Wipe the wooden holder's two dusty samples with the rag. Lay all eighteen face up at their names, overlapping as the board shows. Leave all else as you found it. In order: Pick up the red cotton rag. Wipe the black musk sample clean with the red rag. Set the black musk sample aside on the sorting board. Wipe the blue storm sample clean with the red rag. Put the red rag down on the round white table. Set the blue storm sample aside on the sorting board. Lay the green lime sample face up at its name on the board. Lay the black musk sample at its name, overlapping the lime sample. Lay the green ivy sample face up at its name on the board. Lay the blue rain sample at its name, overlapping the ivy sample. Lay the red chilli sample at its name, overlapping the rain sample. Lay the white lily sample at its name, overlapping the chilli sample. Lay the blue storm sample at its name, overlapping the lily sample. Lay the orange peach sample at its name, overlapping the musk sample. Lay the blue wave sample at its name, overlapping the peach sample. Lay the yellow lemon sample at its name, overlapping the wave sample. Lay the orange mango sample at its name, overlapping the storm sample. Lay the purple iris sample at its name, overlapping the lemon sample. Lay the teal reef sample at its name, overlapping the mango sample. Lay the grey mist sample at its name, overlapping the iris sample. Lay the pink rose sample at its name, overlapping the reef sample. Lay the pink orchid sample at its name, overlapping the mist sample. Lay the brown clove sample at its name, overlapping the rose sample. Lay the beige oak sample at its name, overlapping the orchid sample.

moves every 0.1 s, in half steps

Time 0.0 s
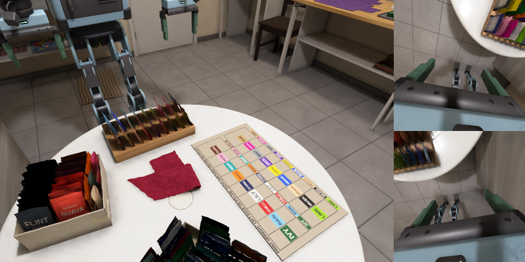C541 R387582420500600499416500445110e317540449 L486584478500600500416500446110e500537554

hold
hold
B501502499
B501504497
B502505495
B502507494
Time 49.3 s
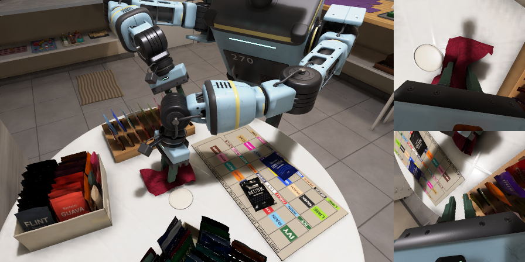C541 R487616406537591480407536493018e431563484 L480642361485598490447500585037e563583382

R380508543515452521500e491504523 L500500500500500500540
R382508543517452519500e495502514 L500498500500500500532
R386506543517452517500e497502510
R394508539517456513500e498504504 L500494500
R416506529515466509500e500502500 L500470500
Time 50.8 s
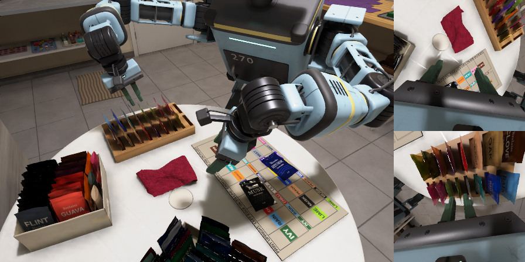C541 R451617419523597513416526452018e430563489 L511612353466590527525481595076e600580365

L589464475508560540500e580516491
L587464475507556542500
L577470477504550540500
L561474484502538534500
L541482489499526524500
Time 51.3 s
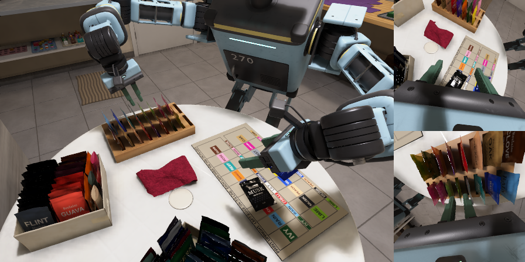C541 R451617419523597513416526452018e430563489 L533603347454573551571496570076e617584364

L524492493499514512500
L508498498500506504500
hold
L500500500
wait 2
R502510502
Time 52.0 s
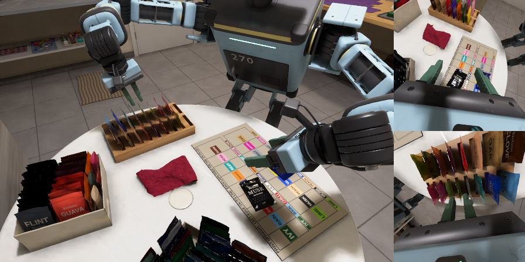C541 R451617419523597513416526452018e430563489 L536602346454571554576500565076e619585364

R506520504
R508530505
R506532506
R506530506
R504524504500500500488
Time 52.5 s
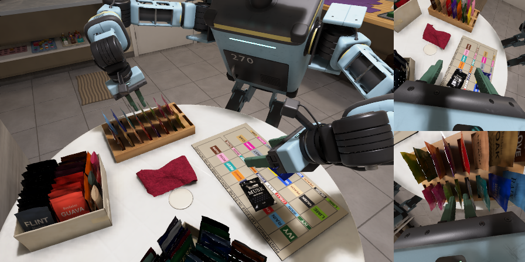C541 R453625420523597513416526452018e429566489 L536602346454571554576500565076e619585364

R502514502
hold
R502500500500500500497
R500498500498500502500
R500480498496500506500
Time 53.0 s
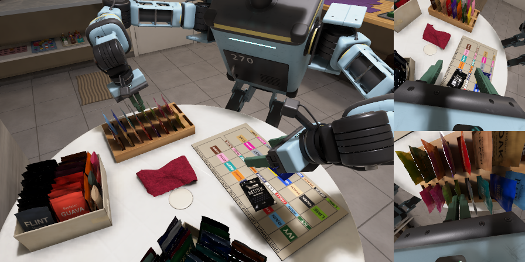C541 R453626421522597513416525452004e429567490 L536602346454571554576500565076e619585364

R498456498493500512508
R498424498487500523500e505454514
R498400496484500529500e509440515
R505396490482504529500e513440511
R517412481481510521500
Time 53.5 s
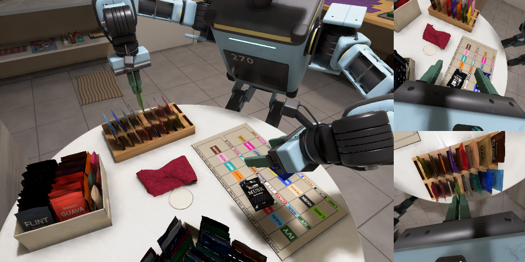C541 R453605419501600500413501451005e430555493 L536602347454571554576500565076e619585364

R546446459482524505500
R570476438481536489500
R586494425483542479500e519494449
R591500420482546473500e523492446
R593500420484546471500
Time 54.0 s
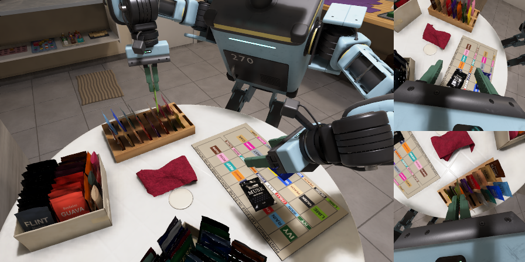C541 R473598403507598482402504483005e436550482 L536602346454571554576500565076e619585364

R593502420486546469500
R593504418488546467500e527508444
R593508418488544465500e529508446
R591508420490542463500e529516446
R591510420492542462500e533520444
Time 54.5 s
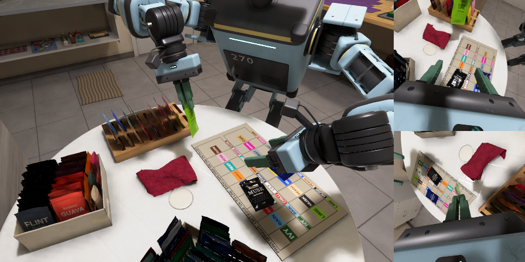C541 R499599381527590465409535522005e444552466 L536602347454571554576500565076e619585364

R591510420494542460500e539516444
R593512420495540458500e541520445
R587510422498538460500e545522445
R580510429500534462500e545524449
R565508444498526468500
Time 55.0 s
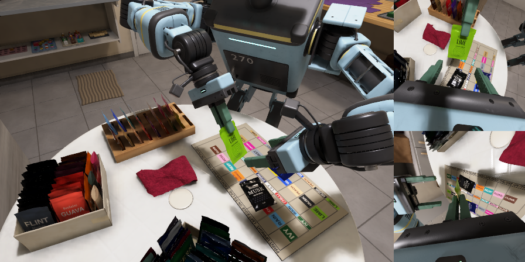C541 R521601363541578452437562547005e456558451 L536602346454571554576500565076e619585364

R546506459499518476500
R525502476499510486500
R509500489500504494500
R502500496
hold
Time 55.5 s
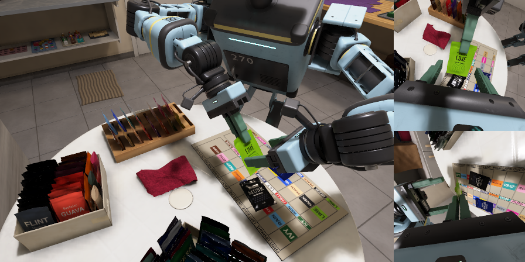C541 R530602355547571447454571553005e460561447 L536602347454571554576500565076e619585364

hold
hold
L493508510502498502500
L485516523
L483522523
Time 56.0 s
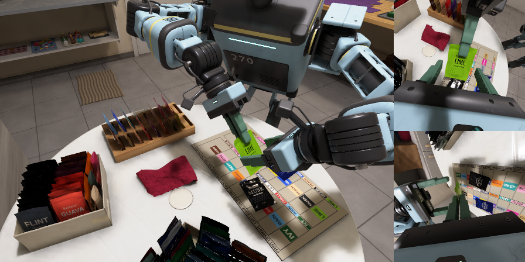C541 R530602355547571447454571553005e460561447 L534604349453570554575500566076e619587364

L483520519
L489516513e500502500
L494510506
hold
hold
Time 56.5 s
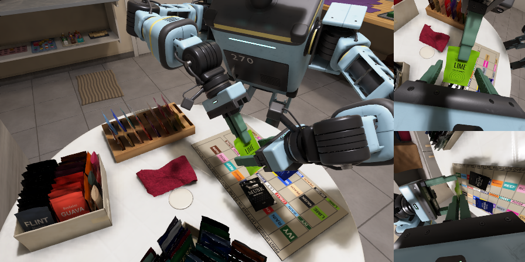C541 R530602355547571447453571553005e460561447 L532608352453570554575500566076e620588364

L500500500500500500484
hold
hold
hold
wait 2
R500500500500500500514
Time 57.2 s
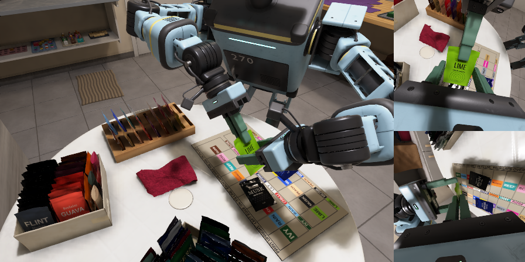C541 R530602355547571447454571553006e460561447 L532608352453570554575500566063e620588364

hold
hold
hold
R496494504 L502502498
R489484513 L504508494
R474478530500494506500 L515516489502494492500
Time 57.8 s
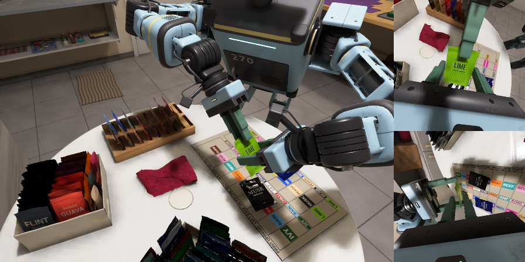C541 R529600356547571447454571553019e459560448 L532608351453570554575500566063e620589364

R455482549501484516500e462482538 L531528484501486480500
R440498562501470524500e457490543 L545536481500474468500
R428520573504458534500e458504539 L557542480497462458500
R425534577506448538500e462510536 L565544478495454452500
R425538577508444536500e466512534 L567544478495450452500
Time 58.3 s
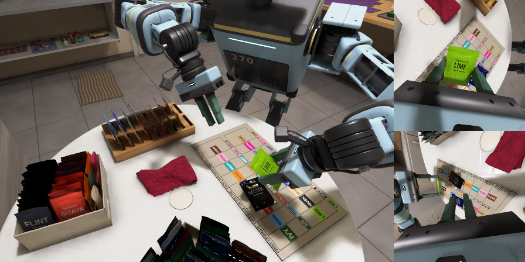C541 R512602373541583462424554535019e448559459 L545619346464584541550480584063e629587365

R423534577508442532500e468510536 L567542478493448454500
R421536577510440529500e470512536 L567542478489446457500
R421538579512438525500e474514532 L569544478487444459500
R423532579513438521500 L567540476486442463500
R423532577513438517500 L565540478484444467500
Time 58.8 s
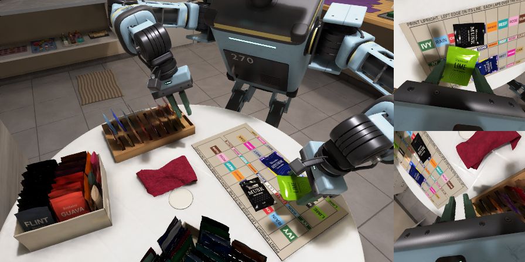C541 R493610392533594487406532494019e439562469 L562629341482596520498479598063e640584368

R426532573515440515500 L563538480482446471500
R438526562513450511500e485506523 L555532483483452477500
R453520547510462505500 L541524487485464483500
R468512530508474504500 L526516492489476489500
R483508513504486502500 L512506495
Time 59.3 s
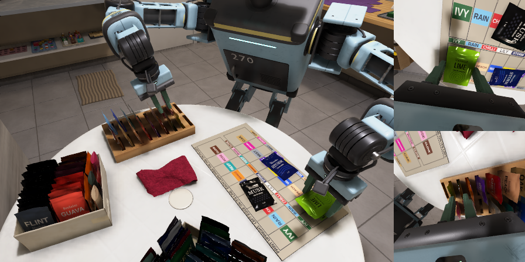C541 R475617409523597511415526453019e435565475 L577638336500600500452500588063e646584370

R494504504502496502500 L504502498500496498500
L502500500500498500500
hold
hold
hold
hold
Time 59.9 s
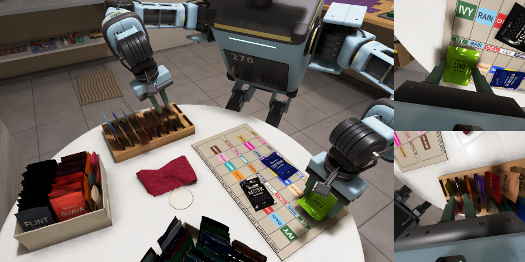C541 R475618409522597513416525452019e435565475 L577638336501600500451500587063e646584370

L500510498
L500518498
L500524500
L500524500
L500516500
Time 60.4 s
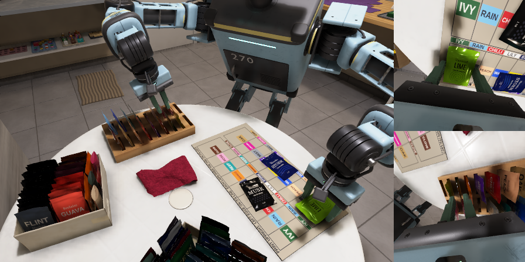C541 R475618409522597513416525452019e435565474 L577643336501600500451500587063e646586370

L500510500500502500510
L500504500500502500509
hold
hold
L500498500
L498488502500502500500
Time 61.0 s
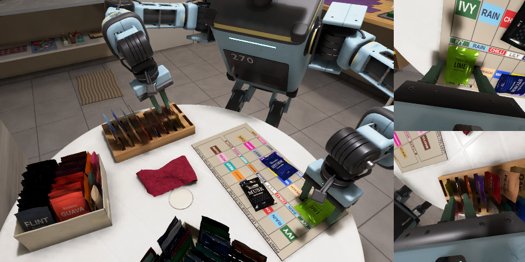C541 R475618409522597513416525452019e435565474 L577644336501600500451500587072e646587370

L494476502500508500504
L480474507500528500500
L463478514500548500500e475486489
L453484517500562500500
L451490517500568500500
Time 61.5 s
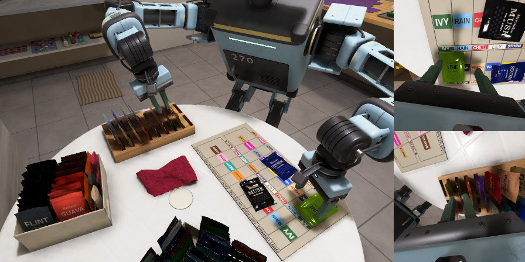C541 R475618409522597513416525452019e435565474 L570638338501600500482500598076e641584368

L449494519500572500500
L449494519500570500500
L449494519500570500500e459496490
L449494519500570500500e457492491
L449494519502572500500e457494493
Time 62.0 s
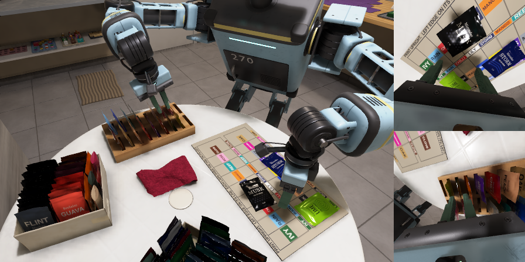C541 R475618409522597513416525452019e435565474 L556636343501600499548500588076e630584365

L449494519502572500500e458498495
L451494519500568500500e456496495
L455494517500562500500
L465496514500550500500
R500498500 L475496510500536502500
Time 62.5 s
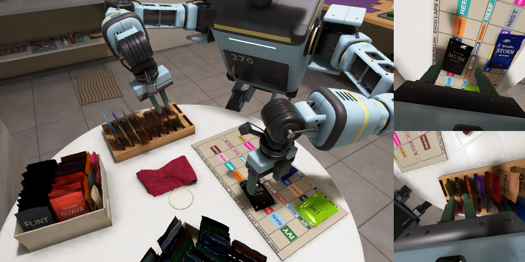C541 R475618409522597513416525452019e435565474 L544635348501600500588499548076e619583364

L484498505500520502500
L494500502500508500500
L498500500
hold
L500500500500500500500
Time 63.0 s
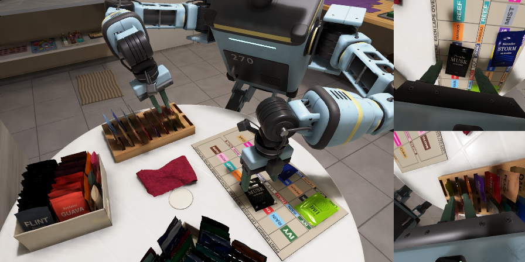C541 R475618409522597513416525452019e435565474 L542635349501600499594500535076e617583364

hold
hold
L502516496500500500496
L502530492
L500538492
L500538496
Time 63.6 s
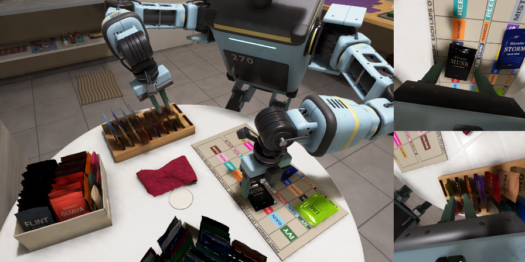C541 R475618409522597513416525452019e435565474 L542641348501600500594499535072e617586364

L500530500
L500518500
L500508500
hold
hold
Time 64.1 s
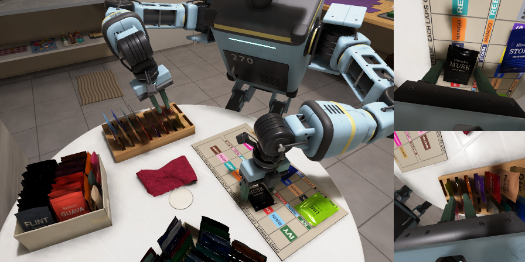C541 R475618409522597513416525452019e435565475 L542644348500600499594500535072e617588364

L500502500500500500488
hold
hold
hold
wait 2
L502488500500498498500
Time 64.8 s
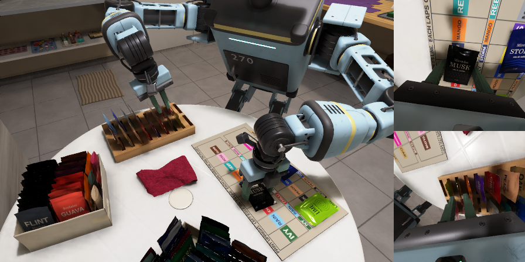C541 R475618409522597513416525452019e435565475 L542644348500600499594500535063e617588364

L506474500500492498500
L514468497498476500500e514480499
L528474496498456500500e528482500
L538484496496442498500e536492502
L542492495494432498500e536496502
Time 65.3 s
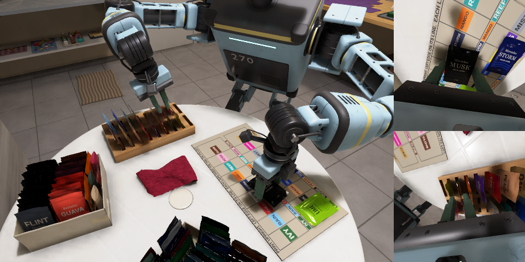C541 R475618409522597513416525452019e435565475 L549638347502600497574501567063e622584364

L544496495494428498500e538496504
L546498495494428500500e540498506
L546498495492428500500e538498506
L544498495492428500500
L544498495492428502500
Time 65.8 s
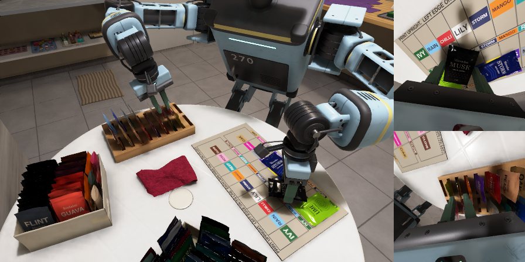C541 R475618409522597513416525452019e435566474 L561637346505600492514507599063e633584366

L546498495492428502500
L544498495492432502500
L540498496492436504500
L532498496494448504500
L524500497496462502500e520496507
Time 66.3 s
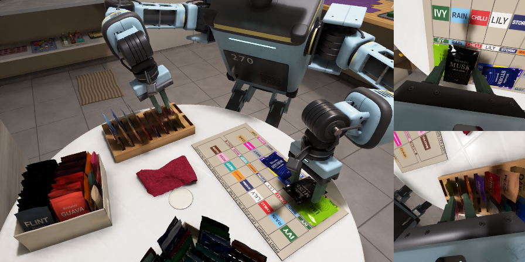C541 R475618409522597513416525452019e435565475 L571637345506599489461513591063e643585368

L514500497496478500500e510492503
L504498500498490500500
hold
L500500500
hold
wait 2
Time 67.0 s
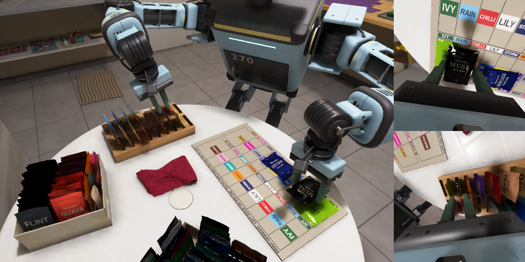C541 R475618409522597513416525452019e435565475 L573636344507599488452514586063e644584369

R502510500 L500512502
R506520502 L500522504
R508528504 L500526502
R506530504 L500524498
R506528504 L500518498
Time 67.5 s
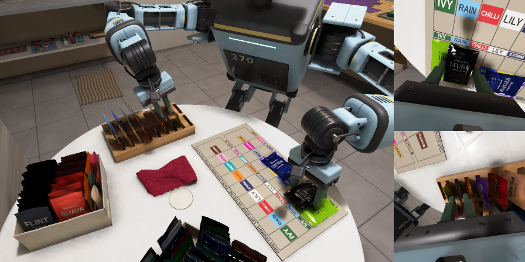C541 R476624410522597513416525452019e435568474 L573642345507599488452514586063e644586369

R506524504500500500487 L500510498500500500510
R502514502 L500504498500500500509
hold
R500502500
R500498500 L500498500
R500480500496500506500e502476502 L498484500502502502500
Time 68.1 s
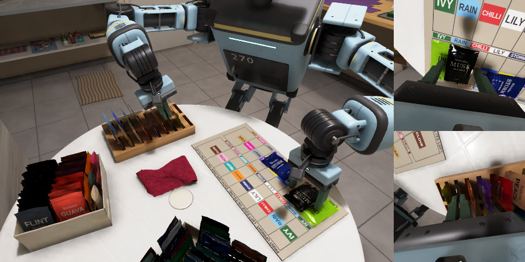C541 R477626410522597513416525452005e435570474 L573643344507599488452514586072e644586369

R498454500493500514500 L490466501504508504504
R498418498487500523500 L474450504515528511500
R498396494482500529500 L456442505525548518500
R507398486480506527500e518428505 L444440503528560524500
R520416475479518519500 L440442504528564530500
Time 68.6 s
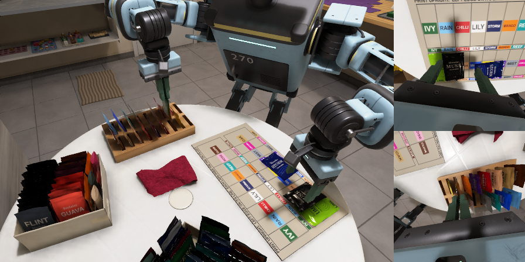C541 R477605409501600499412501452005e437554476 L564629345493600504481494598076e640583368

R545448451480536499500 L438440506526564534500
R568482426479550479500 L438440506522562539500e461496490
R581502415478558469500 L438440504517560545500e461494490
R587504411480560463500 L440438502515560549500
R589506410483560457500e527520452 L442438504511556551500
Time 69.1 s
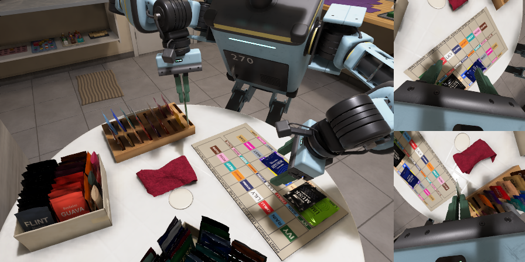C541 R495598390513597477401512495005e445552466 L547612346468588535545481587076e629583365

R587508409485560453500e529522452 L444442503509552552500
R587510409487558451500e529526454 L454452503507540544500
R585510411491554448500e529532456 L466464502504528534500
R583510413495552446500e533536454 L480478501501516522500
R577508419497546448500e535536456 L492492500501506510500
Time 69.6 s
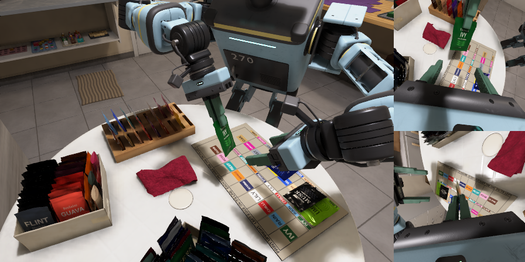C541 R519600366537582456427555541005e454559453 L536601347454571553575499566076e619584364

R564506434497536458500 L498498500
R547508451498526468500
R524500472499516480500 L500496500498500500500
R509502489
R502500496500502498500
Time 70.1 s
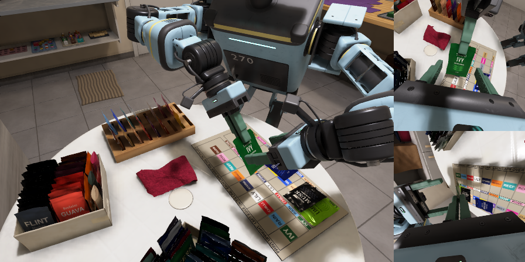C541 R530601355546571447453570554005e459564447 L536600347453571553576500566076e619584364

hold
hold
R500502500498500500500
hold
hold
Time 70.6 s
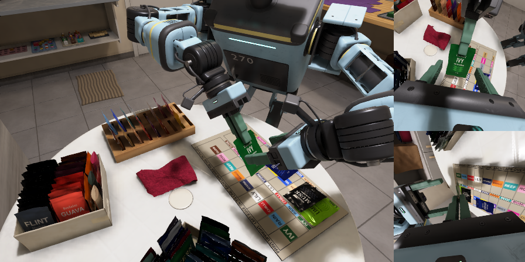C541 R530602354546571446454571553005e459565447 L536600347453571553575500566076e619584364

L493514508502502500500
L487528517
L483530521502502500500
L485524519
L489516513
